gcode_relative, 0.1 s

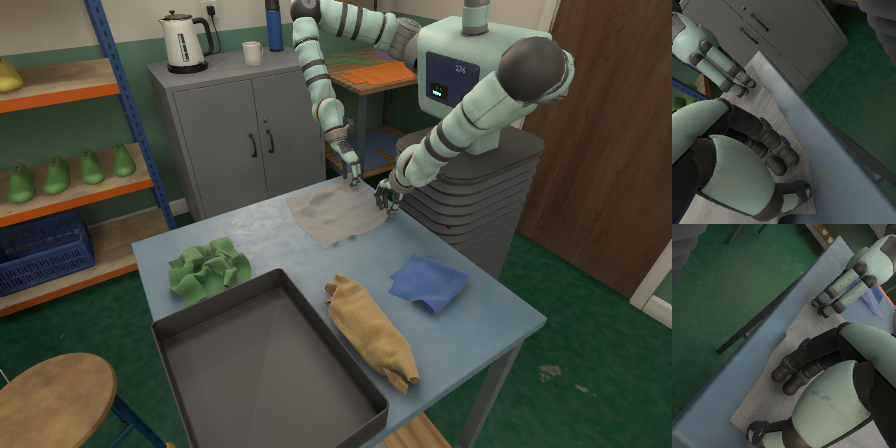R 374 -89 13, 1 0 -100, 0 100 0, 34, tips 13 16 104, 18 63 105, 3 62 105. L 372 93 12, 0 -1 -100, 0 100 -1, 15, tips 13 -29 104, 17 -56 105, 3 -57 105. Base. Camera 912 711 576, -42 -68 -60, -85 53 -1

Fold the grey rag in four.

T1 G91 G1 X0.0 Y0.0 Z0.0 A0.0 B0.0 C0.0 S34.6
T1 M100 (thumb) -0.1 3.1 -0.1
T2 G91 G1 X0.0 Y0.0 Z0.0 A0.0 B0.0 C0.0 S16.2
